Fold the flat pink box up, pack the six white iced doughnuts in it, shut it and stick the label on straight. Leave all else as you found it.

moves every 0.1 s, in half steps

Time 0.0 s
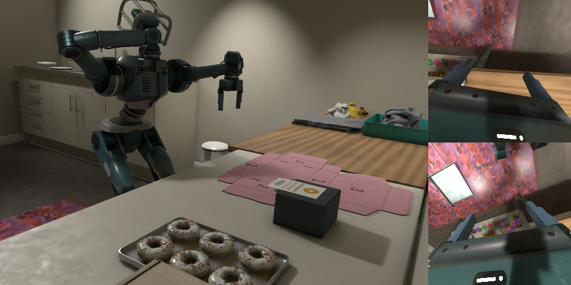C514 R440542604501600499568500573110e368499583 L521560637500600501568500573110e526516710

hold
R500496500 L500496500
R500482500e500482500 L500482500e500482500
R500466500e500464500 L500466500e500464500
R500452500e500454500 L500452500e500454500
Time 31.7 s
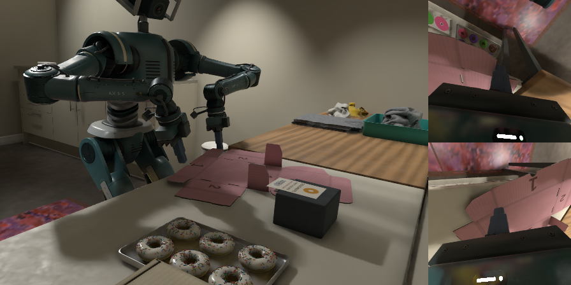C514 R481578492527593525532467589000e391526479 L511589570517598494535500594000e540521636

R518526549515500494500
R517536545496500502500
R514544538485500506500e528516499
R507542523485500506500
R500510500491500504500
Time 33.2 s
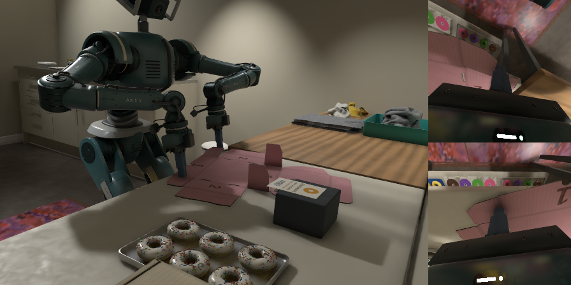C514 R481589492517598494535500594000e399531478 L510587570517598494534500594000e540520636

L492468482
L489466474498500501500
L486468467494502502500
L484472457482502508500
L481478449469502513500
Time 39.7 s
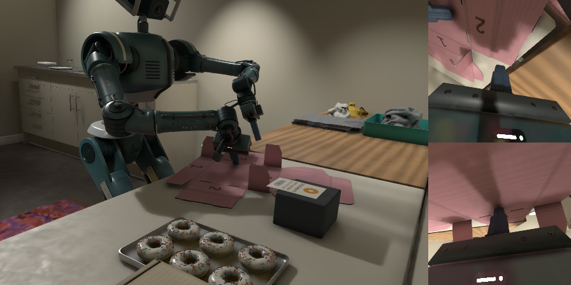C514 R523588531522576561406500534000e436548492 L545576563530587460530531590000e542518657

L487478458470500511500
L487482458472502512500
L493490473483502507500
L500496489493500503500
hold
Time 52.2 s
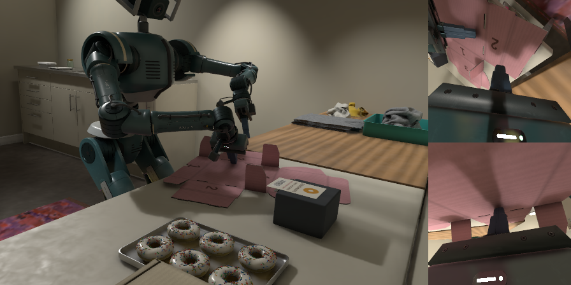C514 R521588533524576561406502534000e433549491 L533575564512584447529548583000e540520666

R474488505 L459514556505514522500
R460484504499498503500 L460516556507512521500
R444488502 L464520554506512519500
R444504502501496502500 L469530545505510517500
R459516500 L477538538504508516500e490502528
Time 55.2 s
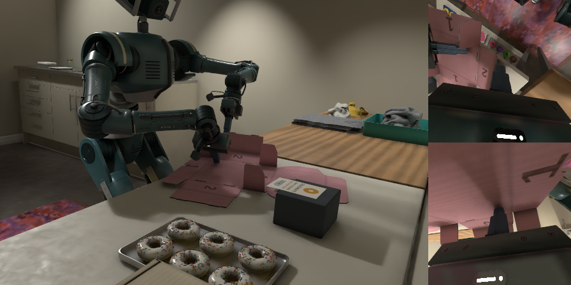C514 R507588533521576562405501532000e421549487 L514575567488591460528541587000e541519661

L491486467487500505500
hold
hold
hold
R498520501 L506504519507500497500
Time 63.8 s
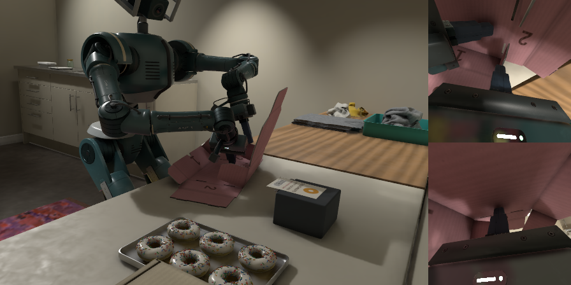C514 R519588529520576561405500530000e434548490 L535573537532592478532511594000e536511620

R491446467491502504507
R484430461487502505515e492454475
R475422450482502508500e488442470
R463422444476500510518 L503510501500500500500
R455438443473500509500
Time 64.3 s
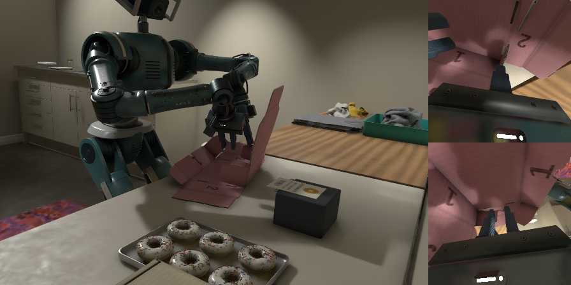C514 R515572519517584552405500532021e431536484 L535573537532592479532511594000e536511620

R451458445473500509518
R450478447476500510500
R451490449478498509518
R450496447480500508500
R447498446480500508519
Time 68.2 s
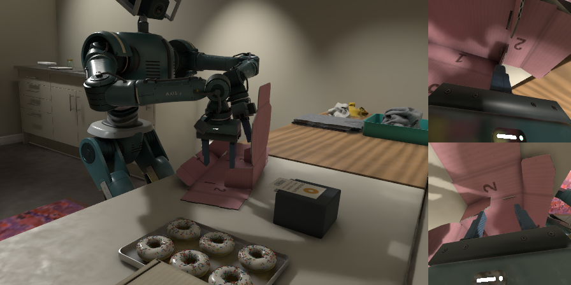C514 R507576481507598516405502531057e428529481 L535570538532592478532511594000e536509622

L530468572487500499500
L538490595485498500500
L539508603489498500500e521502623
L540520605
L539524599498500501500
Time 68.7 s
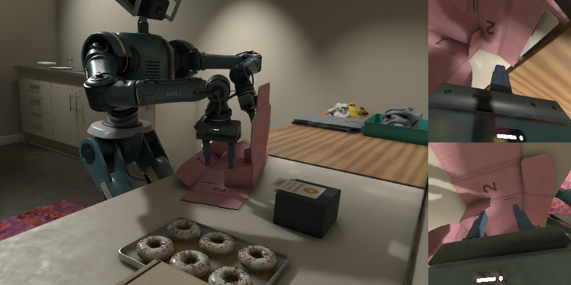C514 R507576481507598516405502531056e428529481 L544568562533589469531521593000e542508651

L530524583
L521518561
L511508532502500499500
R494508500 L505504511
hold
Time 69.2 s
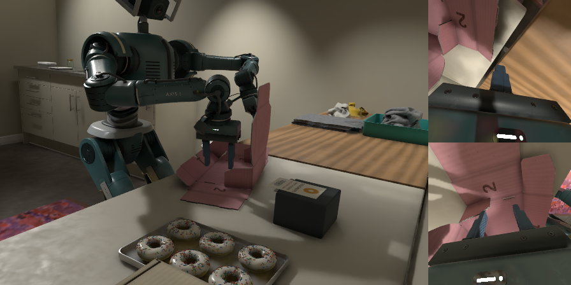C514 R507576481507598517405501531056e428529481 L548572575532589469532521593000e541510666

hold
L494498474503500501500
L488494446504498500500e506486432
L480488417509498501500e508486399
Re500496500 L476486402511498500500e500488381
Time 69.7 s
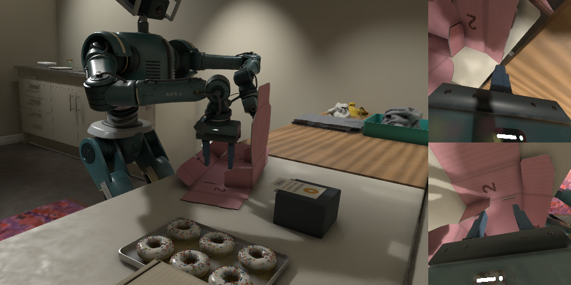C514 R507576481507598517405501531056e428529481 L546570566533590472531518594000e542509653

L472486392511498500500e489490375
L473490394511498500500e478496375
L478498405e474504396
L484514424503500501500e475510419
L490528450e482516447
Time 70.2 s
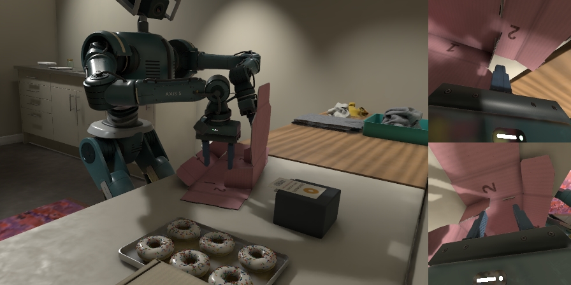C514 R506576481507598517405501531056e428528481 L541569540532592480529511595000e537509624

L495530467e486516467
L498532484e492518482
R496504502 L500528494
R495486498500500500500 L500518500
R488468492497500497486
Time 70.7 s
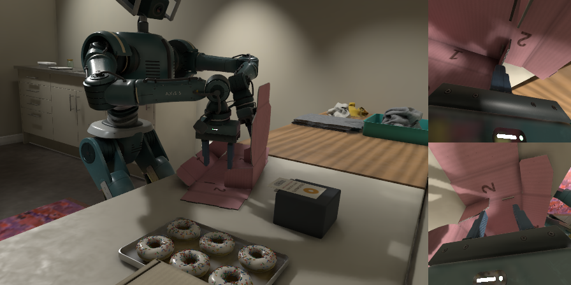C514 R506576481506598516405501531056e428528481 L540575536533592479529511595000e535512620

R464462482488502481500
R440468480479502465478
R422480480475504456500
R420492486474504454483
R419512493474504453500
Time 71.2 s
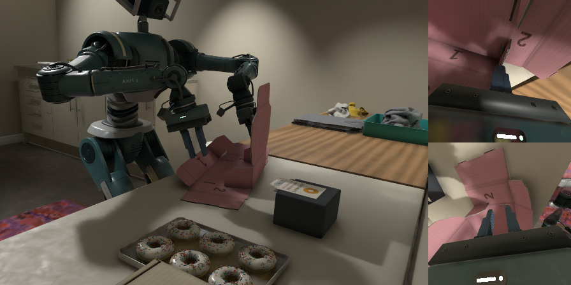C514 R491568476536593498412535531021e396524477 L540575536533592479530511595000e536512620

R422524500475502452486
R436528507480502458500
R451526507484502468500
R459524506486502471500
R463526505487500475495
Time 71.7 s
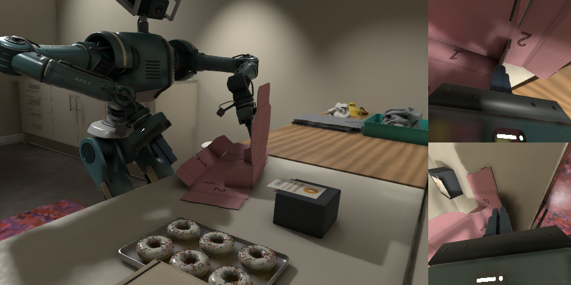C514 R475575477566573481431568523004e368508485 L540575536533592479530511595000e536512620

R474536505491500478500
R486538504493500483500
R496524500
R499508498
hold
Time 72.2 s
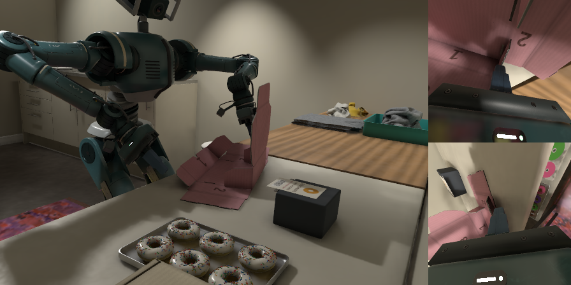C514 R471581478574564478439577519000e366506487 L540575536533592479530511595000e536512620

hold
hold
R502500499
hold
R501500497
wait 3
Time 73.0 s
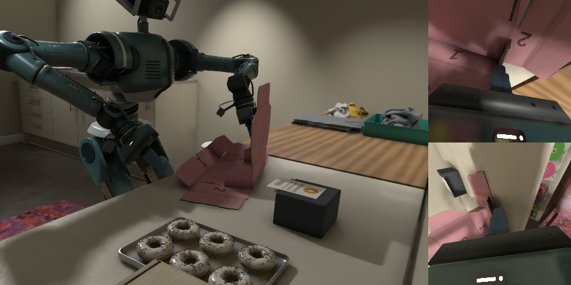C514 R471581478574564478439577519000e366506487 L540575536533592479530511595000e536512620

R519516494499500498500
R539528490
R547528489
R544516492499500498510
R534500499499500498508
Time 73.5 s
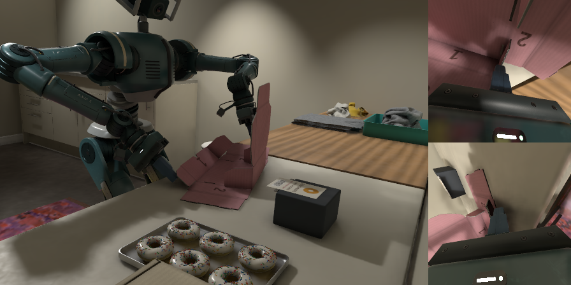C514 R479586476575563477440578518000e372515483 L540575536533592479530511595000e536512620

R527486508500500500522
R523482519
R523484529500500500530
R522488536
R521492539500500500522
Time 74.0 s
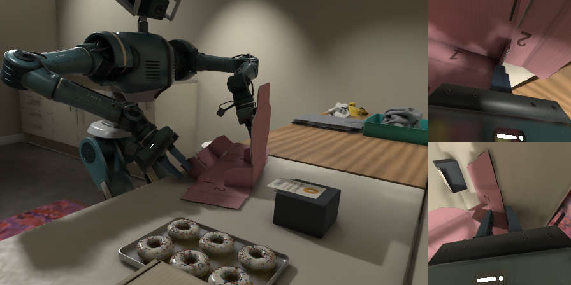C514 R485582481575562477440578518034e376518482 L540575536533592479529511595000e536512620

R520494544
R519498544500498500505
R513504542
R508510540500500500488
R502512532500500500500e514510496
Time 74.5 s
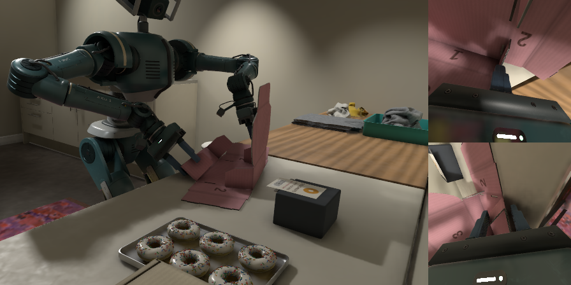C514 R489582492575562477441578518044e380523481 L540575536533592479530511595000e536512620

R498512527500500500476
R496512517
R495512515
R497508508
hold
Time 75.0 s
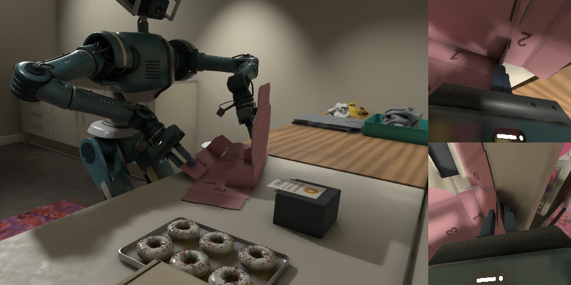C514 R488584497575562477441579518020e382525481 L540575536533592479530511595000e536512620

hold
R502502499501500502487
hold
hold
hold
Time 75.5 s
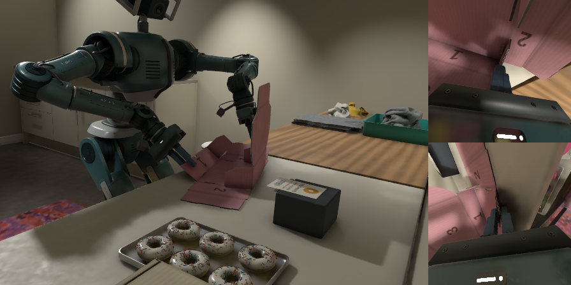C514 R489583497575562477441579518010e382525481 L540575536533592479530511595000e536512620

hold
hold
R498502496502500504510
R502498495502500504524
R505492491
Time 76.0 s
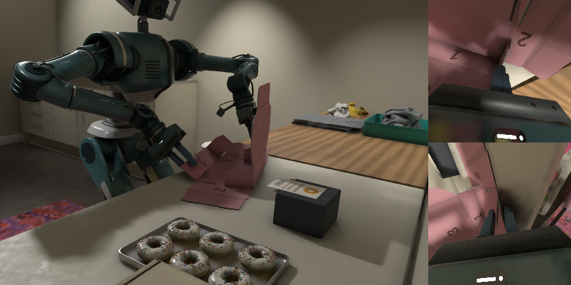C514 R489583497575562477441578519025e382525480 L540575536533592479530511595000e536512620

R507488491500498500527
R505486487
R503486486500500500523
R500486485
R496482486500500500519
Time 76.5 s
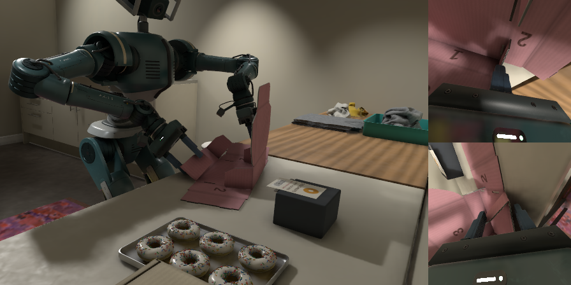C514 R489579493575562477441578518065e381522480 L540575536533592479530511595000e536512620

R485472491501500502500
R476462495502500506508
R482462492505500517500
R494464490509500531500
R502468490513500540500
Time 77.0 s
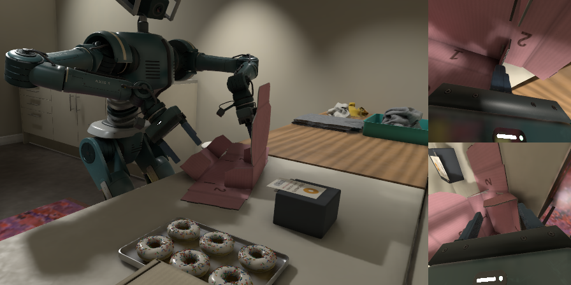C514 R486570491564574480429567522078e378517481 L540575536533592479530511595000e536512620

R506472489519498551500
R514476486524498557500
R524486484531496559500
R531500481537494556500
R534508477539494551500
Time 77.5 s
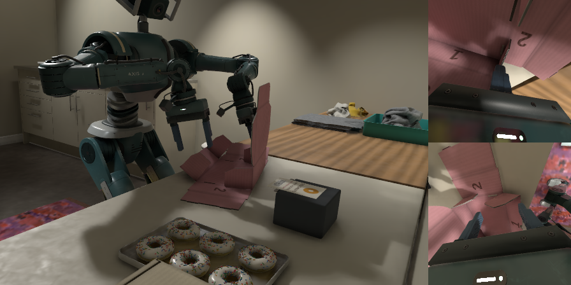C514 R490566487525597501407524529078e402521476 L540575536533592479530511595000e536512620

R530510479533496543500e605502502
R518508486519498525500
R506504493506500508500
hold
hold
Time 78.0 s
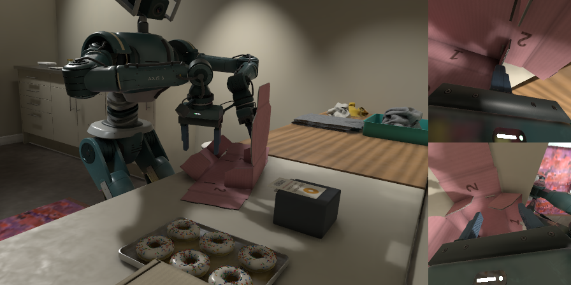C514 R494567485505598517404500529078e416521477 L540575536533592479530511595000e536512620

R501502497500500500500
hold
R502510499
R505526496
R512528493
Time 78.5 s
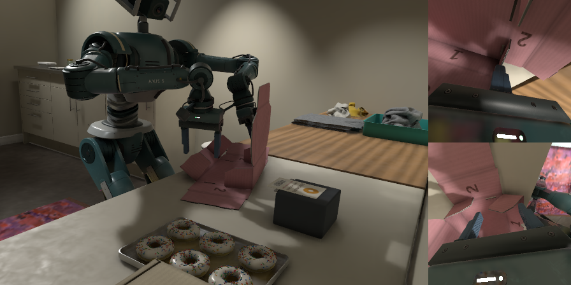C514 R494569484505598517404500529078e417522477 L540575536533592479530511595000e536512620

R520518492
R529506492
R530502489
R530502489
R530504489
